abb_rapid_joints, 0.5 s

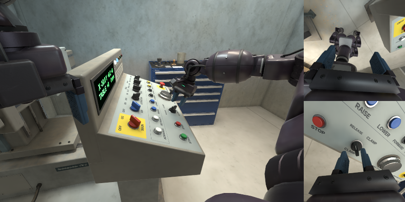R joints -43 93 57 100 -67 68 -92, 514 -587 983, 23 25 -94, 97 -2 23, 34. L joints 128 36 -62 113 -67 98 -71, 453 -77 1161, 0 0 -100, 0 -100 0, 94. Torso joints 144. Camera 248 -70 1273, 57 -68 -45, -77 -64 0
T_ROB_R: MoveAbsJ [-42.9,92.8,57.3,100.3,-66.7,67.7,-91.9], vmax, fine, tool0;
T_ROB_R: g_MoveTo 33.9;
T_ROB_L: MoveAbsJ [128.5,36.0,-61.6,112.7,-66.7,98.3,-71.0], vmax, fine, tool0;
T_ROB_L: g_MoveTo 94.0;
Set_torso [143.9];

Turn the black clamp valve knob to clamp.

T_ROB_R: MoveAbsJ [-42.8,93.8,55.3,100.0,-66.3,65.3,-92.4], vmax, fine, tool0;
T_ROB_L: MoveAbsJ [128.4,36.0,-61.7,112.6,-66.7,98.3,-71.0], vmax, fine, tool0;
